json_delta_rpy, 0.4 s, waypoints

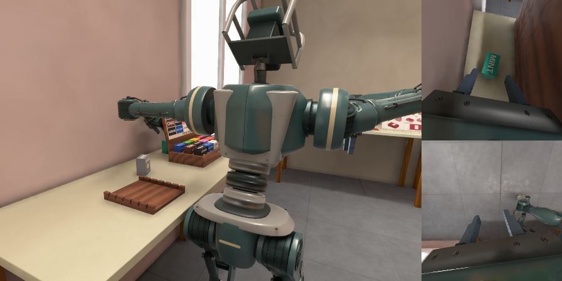R 446 -301 151, 0 -1 -100, -97 -25 0, 51. L 384 676 138, 63 -7 -77, -9 -100 2, 60. Base. Camera -721 -205 405, 87 44 -22, 45 -89 2

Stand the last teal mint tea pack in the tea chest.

{"right": {"position": {"x": -0.3, "y": -0.2, "z": 0.1}}, "left": {"position": {"x": 38.7, "y": 1.0, "z": -17.8}, "rotation": {"roll": 0.1, "pitch": -0.1, "yaw": 0.1}}, "base": {"forward": 0.1, "left": -0.1, "turn_left": 0.0}}
